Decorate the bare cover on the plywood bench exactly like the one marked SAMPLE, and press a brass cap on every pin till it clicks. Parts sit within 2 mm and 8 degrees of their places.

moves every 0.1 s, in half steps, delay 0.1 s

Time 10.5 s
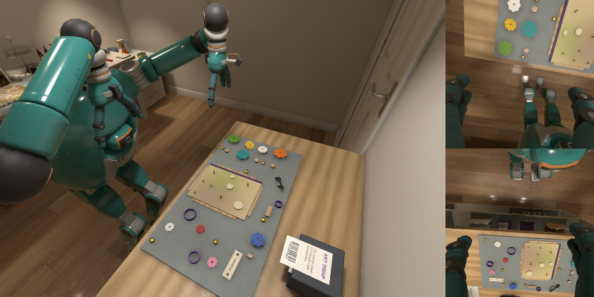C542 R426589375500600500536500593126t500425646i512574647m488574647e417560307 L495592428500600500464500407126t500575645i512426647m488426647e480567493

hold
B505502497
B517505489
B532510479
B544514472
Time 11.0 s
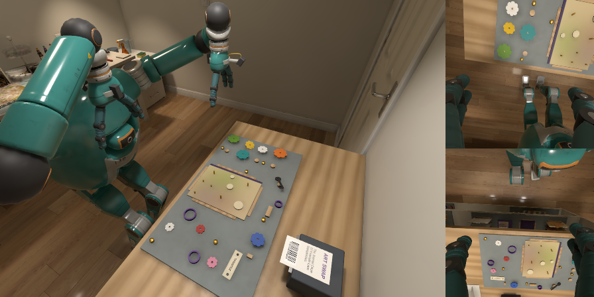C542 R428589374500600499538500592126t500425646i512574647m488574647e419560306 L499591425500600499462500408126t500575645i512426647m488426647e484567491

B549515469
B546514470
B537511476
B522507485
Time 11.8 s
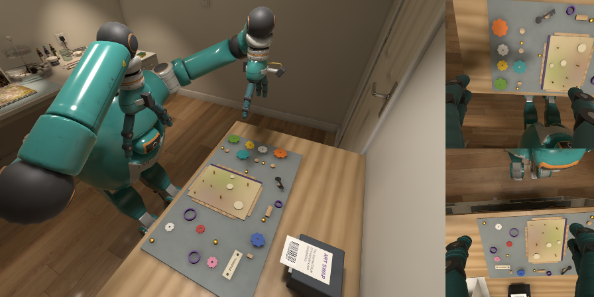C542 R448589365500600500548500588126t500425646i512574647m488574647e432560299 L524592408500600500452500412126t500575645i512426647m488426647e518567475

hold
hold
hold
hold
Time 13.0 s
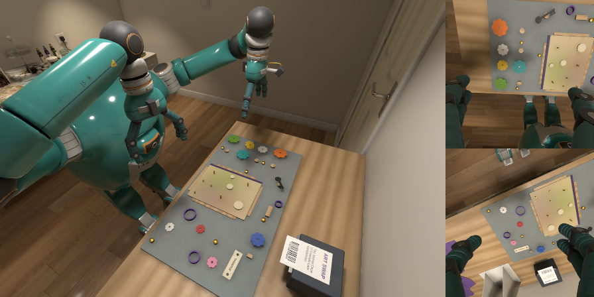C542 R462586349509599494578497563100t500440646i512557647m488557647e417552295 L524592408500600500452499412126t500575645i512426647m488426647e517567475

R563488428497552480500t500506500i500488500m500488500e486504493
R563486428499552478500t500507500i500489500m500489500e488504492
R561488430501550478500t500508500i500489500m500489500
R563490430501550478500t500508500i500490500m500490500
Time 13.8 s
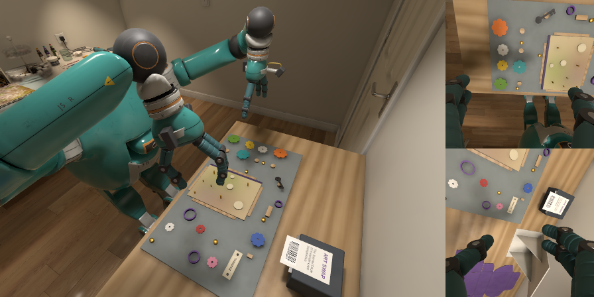C542 R490581317530593480594468491063t500457646i512537647m488537647e413554292 L524592408500600500452500412126t500575645i512426647m488426647e517567475

R563492430509548474500t500502499i500495499m500495499e508502502
R563492430509548472500i500499500m500499500e510508500
R563494430511546472500t500506499i500498499m500498499
R563494430513546471500t500503500i500502500m500502500
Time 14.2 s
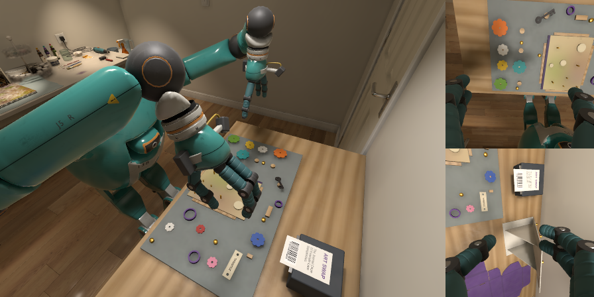C542 R503579301539588474577453457057t500460645i512534646m488534646e415555292 L524592408500600500452500412126t500575645i512426647m488426647e517567475

R563494430513544469500i500499500m500499500
R563494430515544469500t500501500i500502500m500502500
R563494430517542467500
R563494430517542467500t500501500
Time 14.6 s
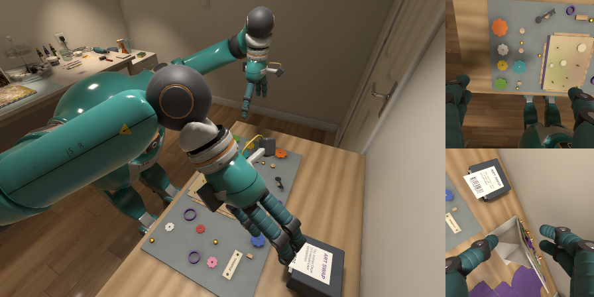C542 R517578285548582468546446430055t500462645i512535646m488535646e420558293 L524592408500600500452500412126t500575645i512426647m488426647e517567475

R565496429517542467500
R565496431519540465500
R563498432521536465500
R558498440519532469500
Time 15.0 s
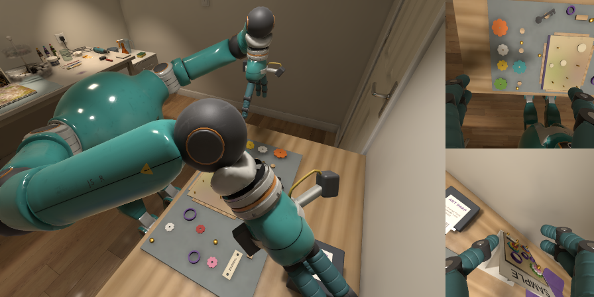C542 R531577269556574463509450414055t500463645i512536646m488536646e428562296 L524592408500600500452500412126t500575645i512426647m488426647e517567475

R548498450515528473500
R533498469509518482500
R519498481506510488500
R510500492
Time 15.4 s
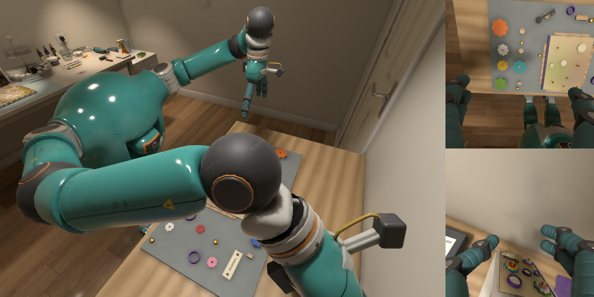C542 R539577259561568460485459410055t500463645i512536646m488536646e437565301 L524592408500600500452500412126t500575645i512426647m488426647e517567475

hold
hold
hold
R497506514500496506500t500504500i500496500m500496500 L502506498500502500500t500496500i500504500m500504500
R493514530498492512500t500512500i500488500m500488500 L506514494498504500500t500488500i500512500m500512500e498498506
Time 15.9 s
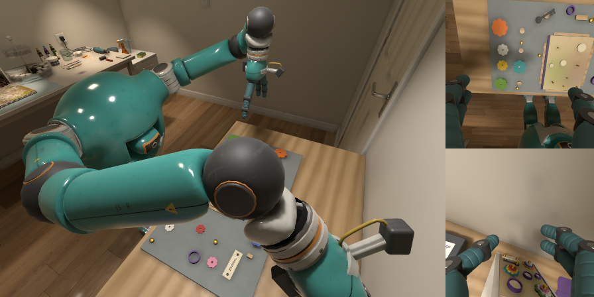C542 R540576258561568459484460410055t500463645i512536646m488536646e438565301 L524592408500600500452500412126t500575645i512426647m488426647e517567475

R488526550497486520500e490494494 L512524488496506500500t500488500i500512500m500512500e496494508
R480540565495482526500t500512500i500488500m500488500 L515532485496508500500t500490500i500511500m500511500e496494508
R477546571497478530500t500501500i500499500m500499500 L515538483496508500500t500493500i500511500m500511500e498498504
R476550567499476530500t500504499i500497499m500497499 L517538481494508498500t500494500i500511500m500511500
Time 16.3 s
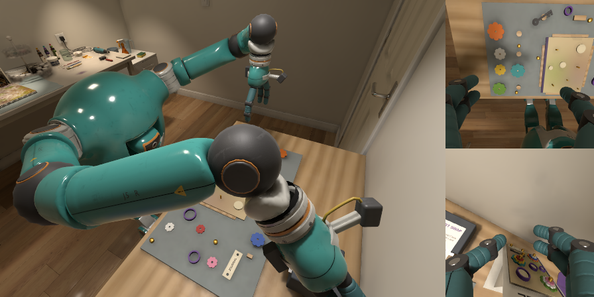C542 R537582268555575463498457410033t500475645i512525646m488525646e436564300 L526597406499600498449498414107t500563646i512439647m488439647e517567476

R474554561499476530500t500504500i500496500m500496500 L517536481494510498500t500494500i500511500m500511500
R472556559499476530500t500504500i500496500m500496500 L517538483494510498500t500494500i500511500m500511500
R470560557501474530500t500503501i500497501m500497501 L515538483496508498500t500493500i500511500m500511500
R468564553503474528500t500501500i500500501m500500501 L515536481496508498500t500492500i500511500m500511500
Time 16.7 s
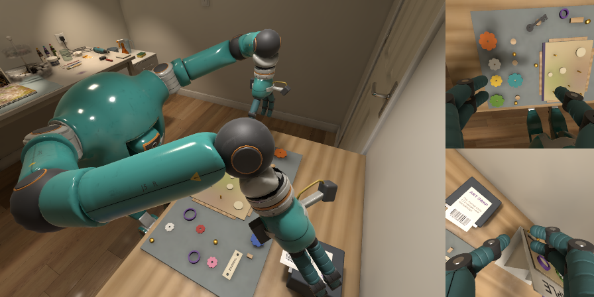C542 R532594282543585471524458412025t500479645i512521646m488521646e435567299 L530605402500600494443495418087t500556646i512451647m488451647e518570476

R466566547503474526500t500504499i500497499m500497499e496512490 L517536481494510498500t500492500i500511500m500511500
R464570543503472526500t500501500i500499500m500499500 L517538481494510498500t500491500i500512500m500512500
R462572541505472526500t500504499i500496499m500496499 L515538483496508498500t500491500i500512500m500512500
R459578538507472526500t500500501i500499500m500499500 L515538483496508498500t500491500i500512500m500512500
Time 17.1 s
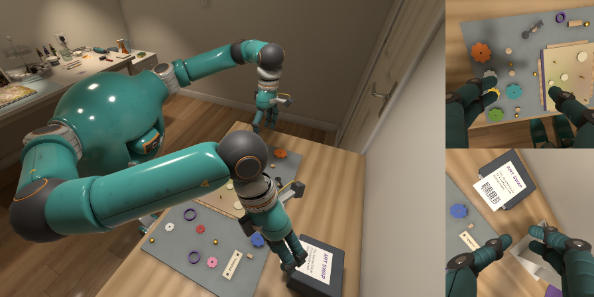C542 R524608294530593480549467419020t500482645i512519646m488519646e434570296 L533613397500600490437493423066t500547646i512464647m488464647e519574475

R459578532507472526500t500499500 L517536481494510498500t500490500i500513500m500513500
R457582528507470524500t500498501 L515538481494510498500t500488500i500512500m500512500
R455586526509470524500e491534486 L517538481496508498500t500488500i500506500m500506500
R453586522511472522500e491534486 L517536483496508498500t500487499i500505499m500505499
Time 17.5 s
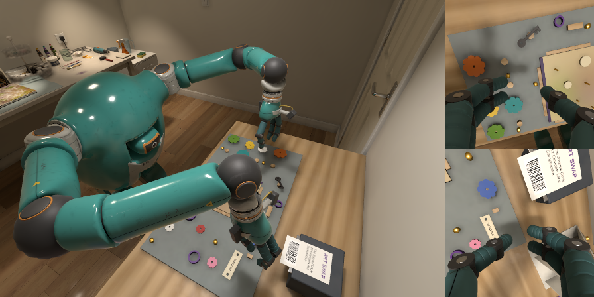C542 R515626301516598490570482431019t500481645i512518646m488518646e433577293 L537622393500599487432490427040t500535646i512478647m488478647e520578473

R457580518511474520500e492532488 L517536483496510498500t500487499
R462568511509478516500 L515538481494510498500t500497499i500505499m500505499
R474548507506486510500 L515538481494508498500t500497500i500501500m500501500
R486528503504492506500 L515538483496508498500t500499500
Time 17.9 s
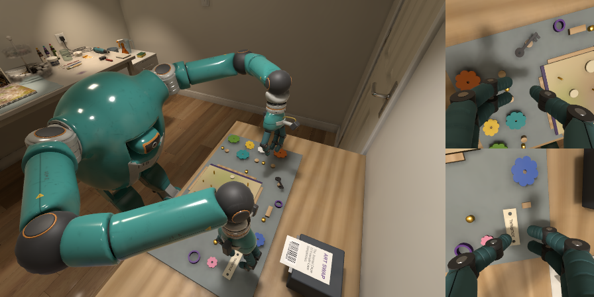C542 R505643305503600498584497445020t500481646i512518646m488518646e430584291 L540630389500599483427489433021t500521645i512483646m488483646e521583471

R494510502 L517536483496510498500t500494499i500502500m500502500
L517538483496510496500t500499500i500500501m500500501
R500500500 L517538483494508496500t500497499i500502499m500502499
L515536481494508498500t500499500i500499500m500499500
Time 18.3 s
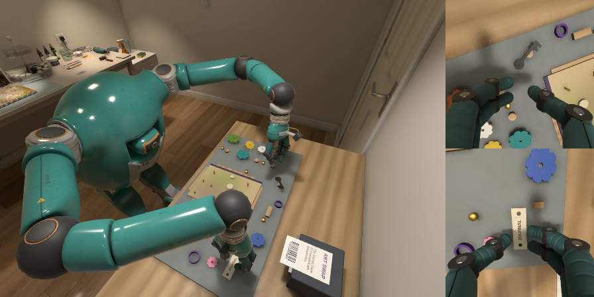C542 R503647306500600500586500448020t500481646i512518646m488518646e430586290 L544638385501598480422488438017t500519645i512484646m488484646e522587469

L513532483496508498500t500499501i500499500m500499500
L512526488496506498500
L508518492498504498500
L506510496
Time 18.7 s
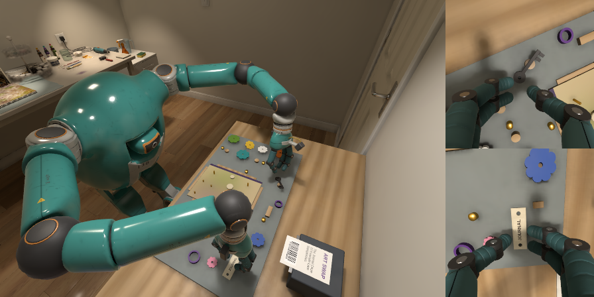C542 R503647306500600500586500448020t500481646i512518646m488518646e430586290 L547645382500597477419487443017t500518646i512484646m488484646e523591467

L502504498
hold
hold
L498512496496502498500t500497499i500502500m500502500
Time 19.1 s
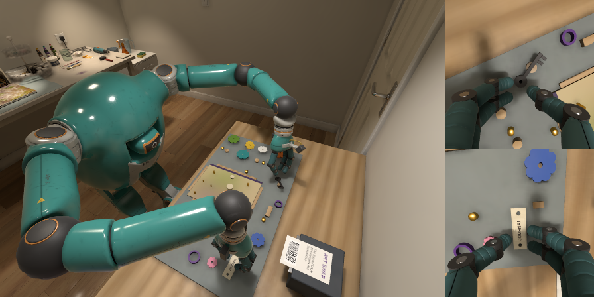C542 R503647306500600500586500448020t500481646i512518646m488518646e430586290 L548646381501597476418487444017t500518646i512484647m488484647e523592466

L498524494494502496500t500493498i500504499m500504499
L498528494t500497499i500501500m500501500
L500522496t500500501
L500516496t500502501
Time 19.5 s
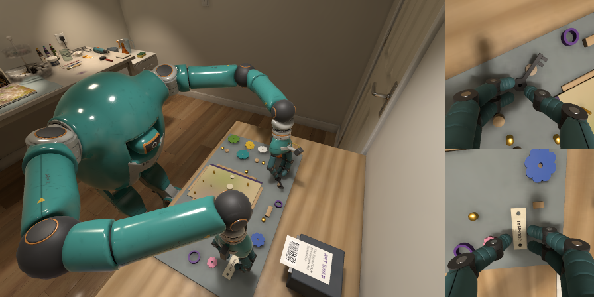C542 R503647306500600500586500448020t500481646i512518646m488518646e430586290 L547650380502596474418487445010t500514645i512486646m488486646e523594467

L500510498
Lt500501500
Lt500495500i500504500m500503500
Lm500504500
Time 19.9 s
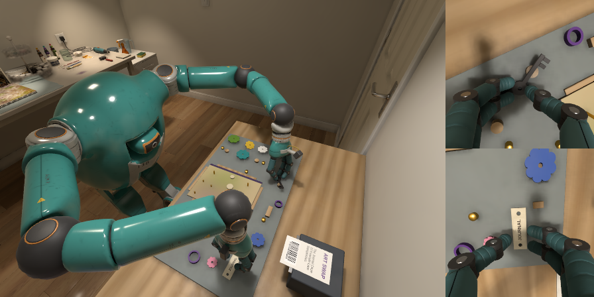C542 R503647306500600500586500448020t500481646i512518646m488518646e430586290 L547652380502596474418487445013t500516646i512485646m488486646e523595467

Lt500495500i500505500
Lt500495500i500505500m500504501
L500502498t500495500i500501500m500504501
Lt500496500m500499501
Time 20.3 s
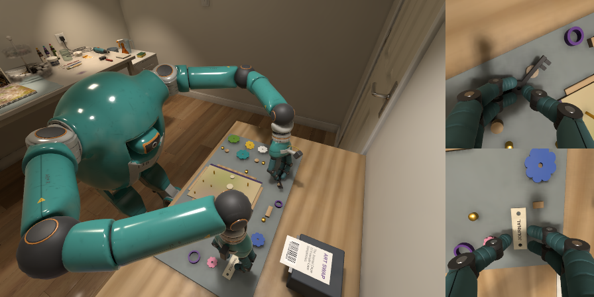C542 R503647306500600500586500448020t500481646i512518646m488518646e430586290 L547652380502596474418487445005t500511646i512488647m488489646e523595467

Lt500498499i500503499m500501499
Lt500496497i500505498m500503498
hold
hold
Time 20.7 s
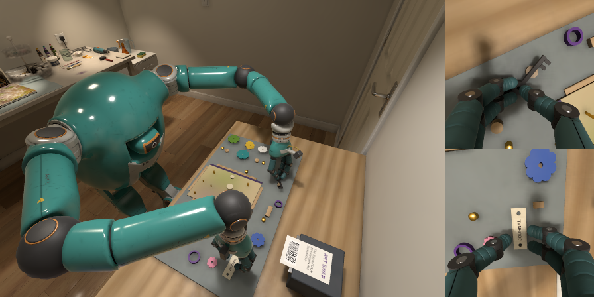C542 R503647306500600500586500448020t500481646i512518646m488518646e430586290 L547652380502596474418487445002t500508646i512489647m488490647e523595467

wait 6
L500500500
L500492500
L496480498t500497499i500504499m500502499
L482476497502504498500i500503499
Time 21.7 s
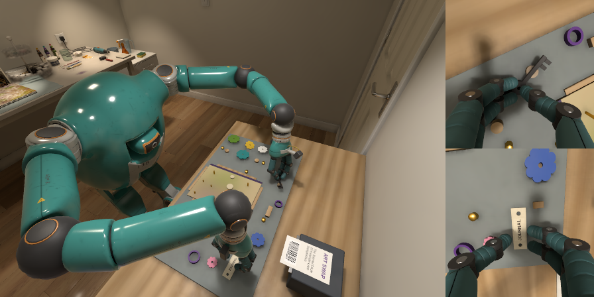C542 R503647306500600500586500448020t500481646i512518646m488518646e430586290 L547652380502597474418487445002t500509645i512489647m488490646e523595467

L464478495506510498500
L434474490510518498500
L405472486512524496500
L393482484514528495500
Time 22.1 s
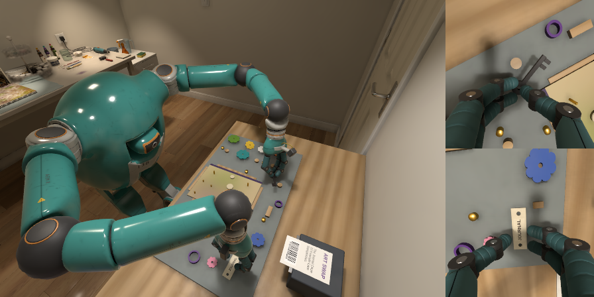C542 R503647306500600500586500448020t500481646i512518646m488518646e430586290 L539647379502597477414490450002t500509645i512490647m488490646e523592466

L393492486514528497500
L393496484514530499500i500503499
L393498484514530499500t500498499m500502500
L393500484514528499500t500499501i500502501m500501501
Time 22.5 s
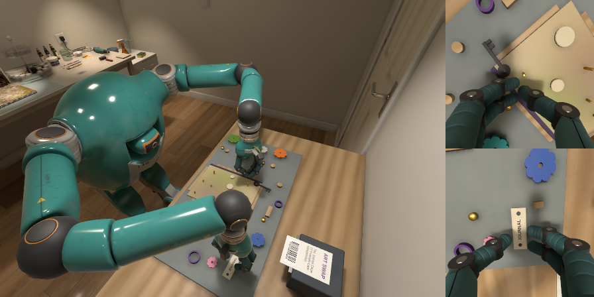C542 R503647306500600500586500448020t500481646i512518646m488518646e430586290 L516644376501599487405497470000t500506644i512492646m488491645e523590458

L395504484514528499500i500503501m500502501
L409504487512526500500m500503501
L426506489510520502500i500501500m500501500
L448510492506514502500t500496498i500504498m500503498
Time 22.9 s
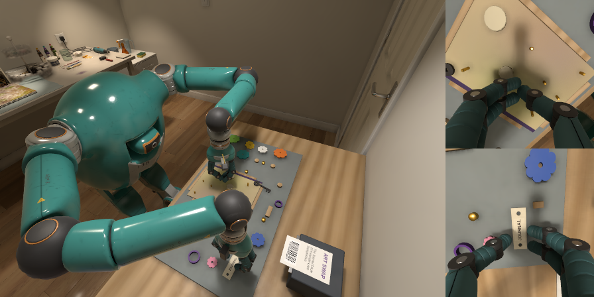C542 R503647306500600500586500448020t500481646i512518646m488518646e430586290 L494644373501600497401501490000t500505645i512494647m488493647e521589445

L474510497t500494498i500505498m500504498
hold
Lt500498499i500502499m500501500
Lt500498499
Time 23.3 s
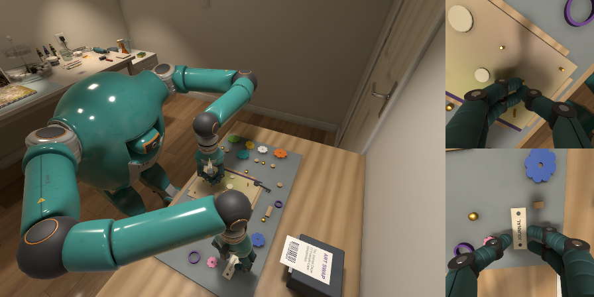C542 R503647306500600500586500448020t500481646i512518646m488518646e430586290 L486646372500600499400500496000t500504645i512495646m488495646e520590440

L500498500t500500499i500500499m500499500
L500494500t500508500i500493500m500493500
L500488500t500517501i500485501m500486501
L500484500t500519501i500483501m500484501
L500482500
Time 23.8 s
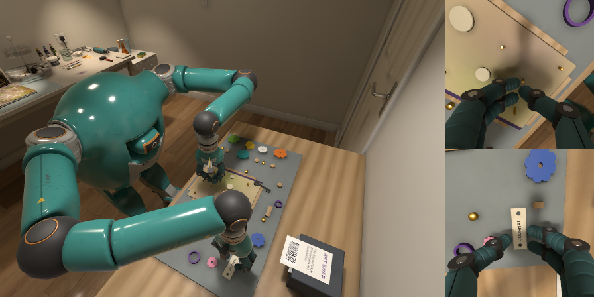C542 R503647306500600500586500448020t500481646i512518646m488518646e430586290 L486645372500600499400500496003t500510645i512490646m488489646e520589440

L500482500
L500484500
L500486498
L500490498
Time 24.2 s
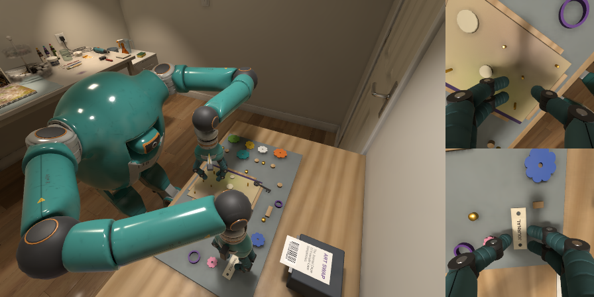C542 R503647306500600500586500448020t500481646i512518646m488518646e430586290 L486641372500600499400500496029t500524646i512478647m488478647e520587440

hold
L500498500
hold
hold
hold
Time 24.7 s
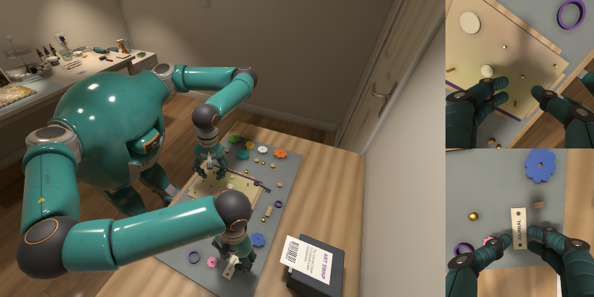C542 R503647306500600500586500448020t500481646i512518646m488518646e430586290 L486639372500600499400500496030t500524646i512477647m488477647e520586440

L518496499500490500500t500495500i500506500m500506500
L540492496502478502500
L570494493502462504500t500495500
L594500490502450504500t500496499i500503499m500503499
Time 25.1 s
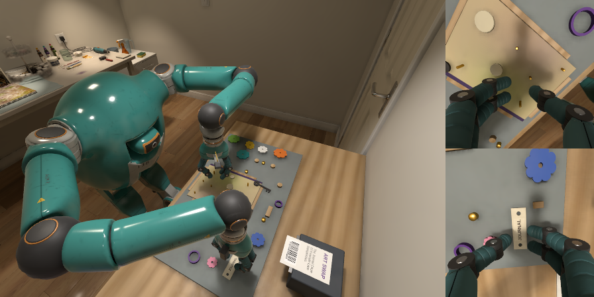C542 R503647306500600500586500448020t500481646i512518646m488518646e430586290 L492638372499600500401499485021t500520646i512482647m488482647e520586441

L606506490504444504500t500498500i500501500m500501500
L606510488504442504500
L606516488504442504500
L604522490506442502500
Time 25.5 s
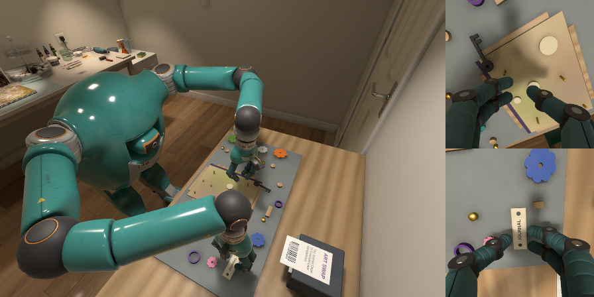C542 R503647306500600500586500448020t500481646i512518646m488518646e430586290 L515640369495600502416497445017t500518645i512483647m488483647e520587443

L594524490506448502500
L578522491504458500500
L552518494504472498500
L528514497502484498500
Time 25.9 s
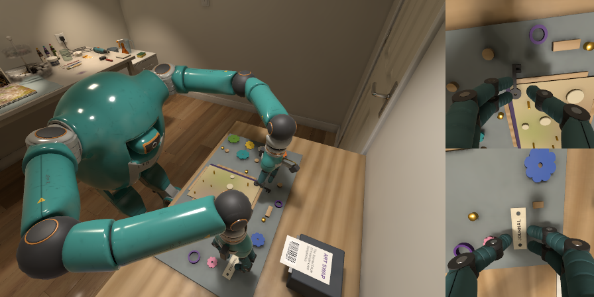C542 R503647306500600500586500448020t500481646i512518646m488518646e430586290 L534645367491600504441498419017t500518646i512483647m488483647e519590438

L512508498
hold
L500500500
L500500500500500500500
L500500500
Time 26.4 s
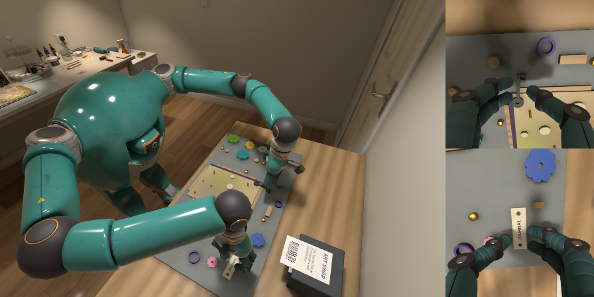C542 R503647306500600500586500448020t500481646i512518646m488518646e430586290 L536646367492600504445499416017t500518646i512483647m488483647e519590436

L500502500t500499500i500502500m500502500
L500512500t500496499i500504499m500504499
L500524500500498502500t500499500i500501500m500501500
L498528500t500499500
L498524500
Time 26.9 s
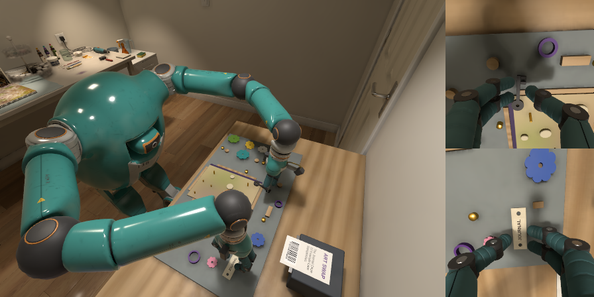C542 R503647306500600500586500448020t500481646i512518646m488518646e430586290 L536649367491599504445499416013t500516645i512486647m488486647e519592436

L498514500
L500510500t500496500i500505500m500505500
Lt500495500i500506500m500506500
L500502500t500495500
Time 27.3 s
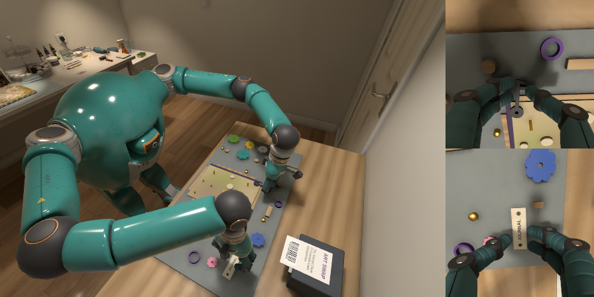C542 R503647306500600500586500448020t500481646i512518646m488518646e430586290 L536653367491599504446498416013t500515645i512485647m488485647e519594436

Lt500495500i500506499m500506499
Lt500495500i500501499m500501499
Lt500495500
Lt500499499i500502499m500502499
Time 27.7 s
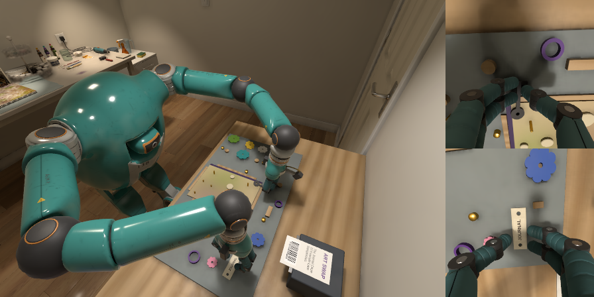C542 R503647306500600500586500448020t500481646i512518646m488518646e430586290 L536653367491599504446498416002t500510646i512491647m488491647e519594436

Lt500497498i500504499m500504499
Lt500496498i500505499m500505499
Lt500496498
Lm500504499
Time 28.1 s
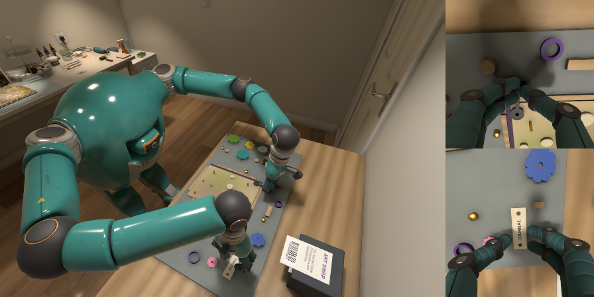C542 R503647306500600500586500448020t500481646i512518646m488518646e430586290 L536653367491599504446498416000t500508645i512493646m488492646e519594436

hold
hold
hold
hold
